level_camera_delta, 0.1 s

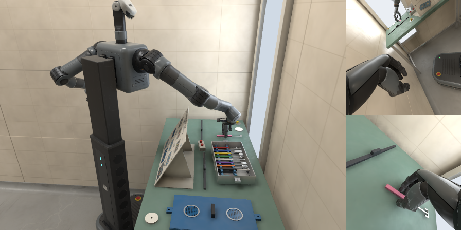R 347 793 1460, 0 100 0, 4 0 100, 21, tips 17 27 124, 25 64 125, 6 64 125, -13 40 66. L -501 745 1687, 0 100 1, -100 0 1, 19, tips 17 -29 123, 25 -65 124, 6 -64 124, -13 -40 67. Base. Camera 810, 0 40 91, 100 1 0

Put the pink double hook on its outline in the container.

R499502500500500500490t500506500i500495500m500495500r500500500 L500500500500500500501t501500500i500500500m500500500r500500500 B500500500
